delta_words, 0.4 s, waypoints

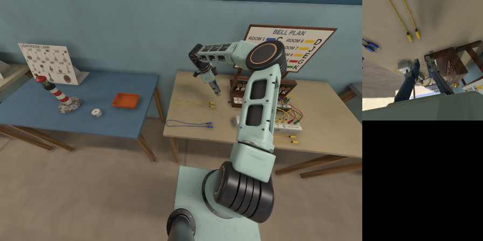R 241 558 589, 57 81 -11, 19 0 98, 22. Base. Camera 686, 0 84 55, 100 0 0

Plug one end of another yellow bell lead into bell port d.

R left 23 down 41 away 7 tipnear 1 ccw 8 tipright 8 B500500500
